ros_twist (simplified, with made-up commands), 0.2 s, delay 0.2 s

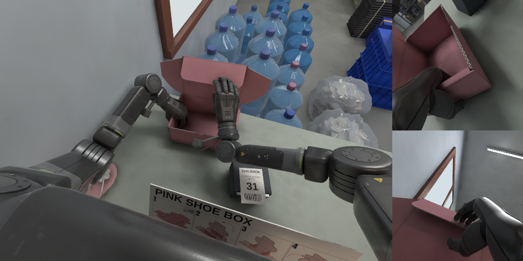R 534 97 207, 88 42 -22, 23 1 97, 40, tips 15 20 124, 21 73 125, 4 77 124, -12 78 120, -27 75 109. L 475 240 20, 1 12 -99, -16 98 12, 5, tips 16 -37 123, 21 -56 124, 4 -59 124, -12 -61 121, -29 -60 109. Base. Head 17 56. Camera 59 22 666, 53 16 -83, 29 -96 0

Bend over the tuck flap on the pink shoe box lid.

right_twist: {linear: {x: -0.118, y: -0.050, z: 0.000}, angular: {x: 0.00, y: 0.00, z: 0.00}}
right_gripper: {position: 0.041}
right_thumb: {thumb_x: 0.000, thumb_y: 0.000, thumb_z: 0.000}
right_index: {index_x: 0.000, index_y: 0.000, index_z: 0.000}
right_middle: {middle_x: 0.000, middle_y: -0.010, middle_z: 0.005}
right_ring: {ring_x: -0.001, ring_y: -0.005, ring_z: 0.003}
right_little: {little_x: 0.000, little_y: 0.000, little_z: 0.000}
left_twist: {linear: {x: 0.000, y: 0.000, z: 0.000}, angular: {x: 0.00, y: 0.00, z: 0.00}}
left_gripper: {position: 0.001}
left_thumb: {thumb_x: 0.000, thumb_y: 0.000, thumb_z: 0.000}
left_index: {index_x: 0.000, index_y: 0.000, index_z: 0.000}
left_middle: {middle_x: 0.000, middle_y: 0.000, middle_z: 0.000}
left_ring: {ring_x: 0.000, ring_y: 0.000, ring_z: 0.000}
left_little: {little_x: 0.000, little_y: 0.000, little_z: 0.000}
cmd_vel: {linear: {x: 0.000, y: 0.000}, angular: {z: 0.00}}
head: {pan: 0.00, tilt: 0.00}
